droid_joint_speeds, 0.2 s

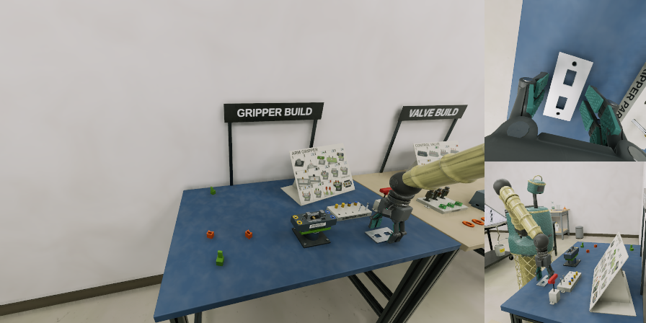R joints 154 37 -16 102 -34 -46 71, 635 -615 26, -1 0 -100, 98 19 -1, 68. Torso joints 525. Base. Camera 143 -5 560, 92 -3 -39, -3 -100 0

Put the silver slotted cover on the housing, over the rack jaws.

[-0.07, 0.00, 0.00, 0.00, -0.01, 0.07, 0.01, 0.39, 0.000, 0.000, 0.000, 0.00]
